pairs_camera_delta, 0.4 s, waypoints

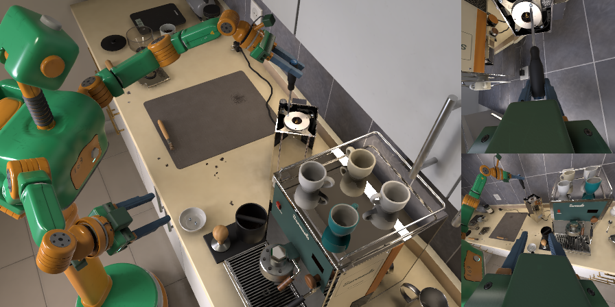R -147 110 908, 55 -19 81, 60 77 -23, 44. L 185 -228 1259, 83 49 25, 25 -74 62, 23. Camera 1262, 0 -63 -78

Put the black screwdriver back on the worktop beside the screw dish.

R: position x=+0 y=-1 z=+0 | L: position x=+0 y=+0 z=+2 grip=-23
